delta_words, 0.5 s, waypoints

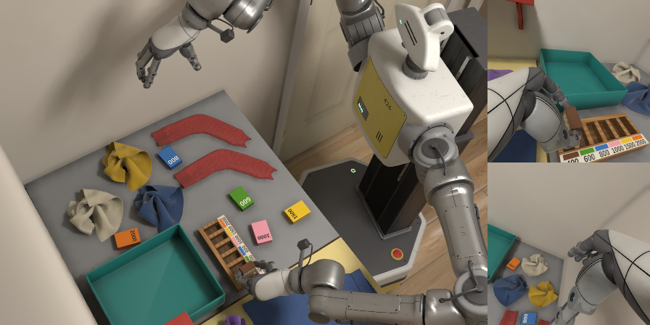R -104 1021 856, 0 100 0, -94 0 -34, 104, tips 9 -10 133, 25 112 135, 7 113 135, -11 113 131. L 91 1408 543, -39 71 59, 83 0 56, 22, tips 14 -23 134, 17 -74 135, 7 -48 67, -11 -46 60. Base. Camera 1504, 5 85 52, 100 -6 0

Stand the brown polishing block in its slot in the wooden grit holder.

R right 0 tipaway 0 L away 2 close 15t501484497i502515496m500500500r500500500 B500500500
